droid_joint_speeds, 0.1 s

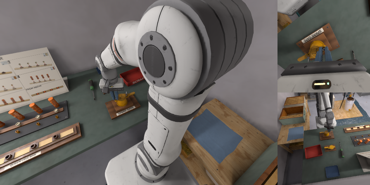R joints -5 -3 128 0 56 31, 398 29 101, -1 0 -100, 44 90 0, 8. Torso joints 390. Camera -7 107 562, 59 -33 -73, -49 -87 0

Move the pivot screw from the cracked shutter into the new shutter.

[-0.01, 0.00, 0.00, -0.01, 0.00, -2.13, 0.95, 0.000]
